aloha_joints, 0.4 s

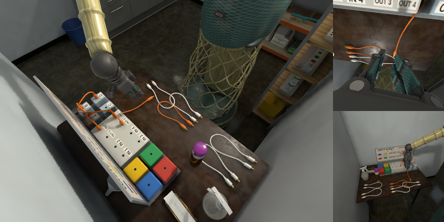R joints 115 27 45 97 132 65 -119, 702 -96 174, -32 9 -94, -27 -96 0, 27. Torso joints 661. Base. Camera 952 335 801, -36 -35 -86, -65 76 -4
[2.015, 0.467, 0.792, 1.698, 2.307, 1.141, -2.083, 0.24, 0.661, 0.000, 0.000, 0.000]

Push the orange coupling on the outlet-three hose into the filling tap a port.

[1.804, 0.506, 0.813, 1.590, 2.497, 1.374, -2.294, 0.24, 0.661, 0.000, 0.000, 0.000]
